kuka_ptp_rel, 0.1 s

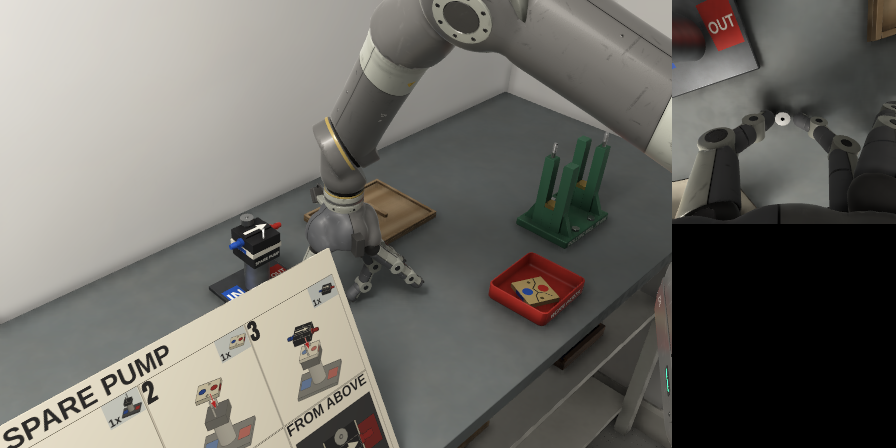R joints 1 57 -28 97 31 42 76, 584 -217 26, 1 0 -100, -77 -64 0, 25, tips 0 -25 176, 30 123 158, 0 23 178, -30 124 157. Torso joints 834. Base. Camera 346 670 803, 22 -79 -57, -96 -29 3

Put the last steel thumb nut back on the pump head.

GRIP(18.2)
SET_thumb({thumb_x 0.0, thumb_y 1.5, thumb_z 0.0})
SET_middle({middle_x 0.0, middle_y -1.5, middle_z 0.0})
